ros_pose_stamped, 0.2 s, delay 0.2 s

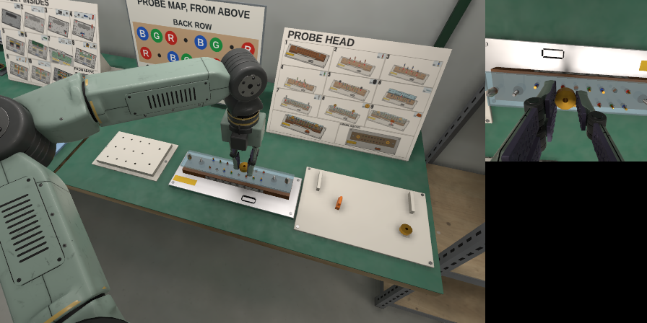R 680 4 100, 0 0 -100, -7 100 0, 23. Base. Camera 280 -122 621, 60 20 -77, 30 -95 -1
pose: {position: {x: 0.6797, y: 0.0036, z: 0.1002}, orientation: {x: -0.035, y: 0.999, z: -0.002, w: 0.001}}
gripper: {position: 0.0233}
base: {forward: 0.0000, left: 0.0000, turn_left: 0.000}

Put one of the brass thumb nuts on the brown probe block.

pose: {position: {x: 0.6867, y: 0.0685, z: 0.1001}, orientation: {x: -0.243, y: 0.970, z: 0.003, w: 0.001}}
gripper: {position: 0.0000}
